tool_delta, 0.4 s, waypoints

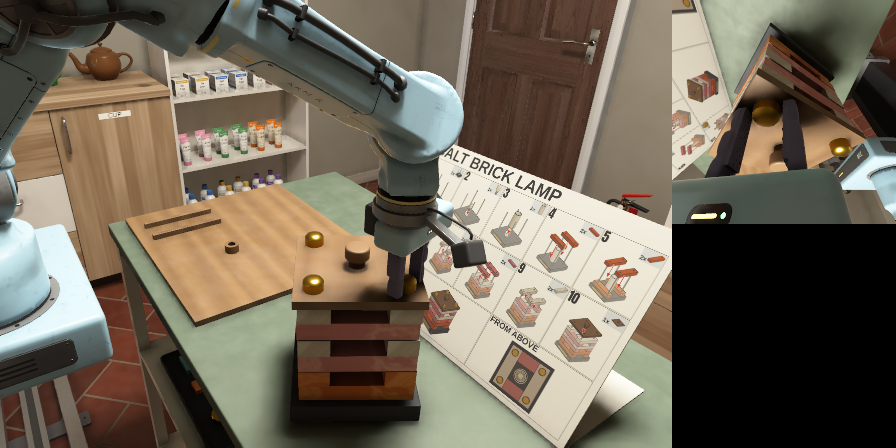R 79 337 502, 0 100 -1, -65 -1 -76, 34. Base. Camera 544, 1 46 89, 100 -2 0

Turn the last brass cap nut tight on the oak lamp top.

R495495500500500548466 B500500500
